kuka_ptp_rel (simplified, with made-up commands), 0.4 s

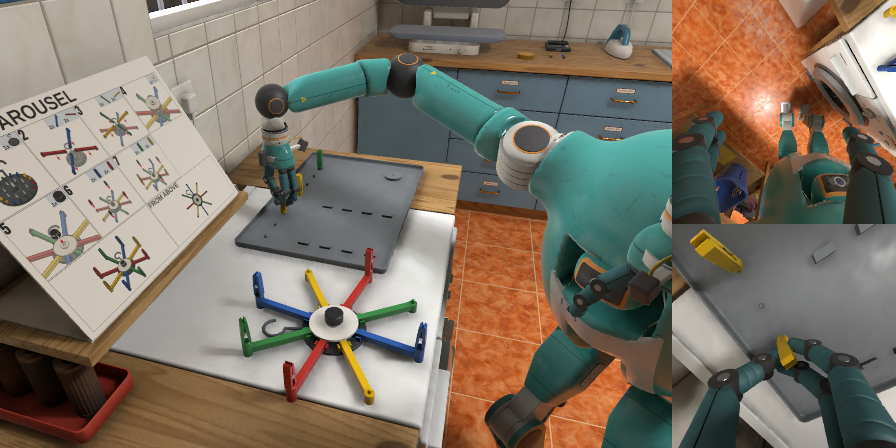R joints 91 110 -76 78 -71 83 67, 427 -621 49, -1 0 -100, -22 97 1, 0, tips 0 -8 144, 12 11 147, -12 -2 142. L joints 118 64 -43 124 -58 112 6, 346 136 206, 0 0 -100, 0 -100 0, 126, tips 0 75 145, 12 -74 147, -12 -74 147. Torso joints 381. Base. Camera 807 272 589, -43 -73 -54, -86 51 -1

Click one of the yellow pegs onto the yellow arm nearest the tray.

R: PTP_REL {A1 2.42, A2 -1.82, A3 5.35, A4 9.22, A5 -1.74, A6 5.41, A7 3.94}
L: PTP_REL {A1 0.01, A2 -0.06, A3 -0.04, A4 -0.07, A5 -0.04, A6 0.02, A7 -0.02}
